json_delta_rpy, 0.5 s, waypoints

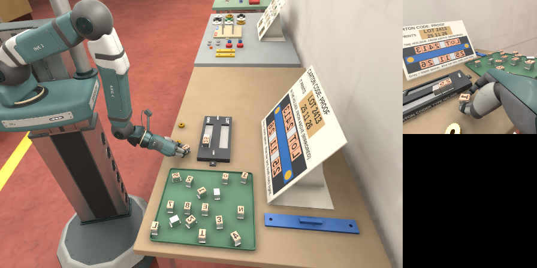R 175 494 23, -35 70 -63, 89 45 0, 11, tips 16 28 124, 15 63 126, 6 44 70. Base. Camera 885 461 671, -77 11 -63, 18 98 -5

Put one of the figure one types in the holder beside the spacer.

{"arm": {"position": {"x": 0.1, "y": -0.3, "z": 8.8}, "rotation": {"roll": -0.2, "pitch": -0.3, "yaw": 0.3}, "grip": 0.18, "thumb": {"thumb_x": -0.5, "thumb_y": -4.1, "thumb_z": 0.0}, "index": {"index_x": 0.1, "index_y": 6.9, "index_z": -1.0}, "middle": {"middle_x": 0.0, "middle_y": 0.0, "middle_z": 2.9}}, "base": {"forward": -0.1, "left": 0.0, "turn_left": 0.0}}
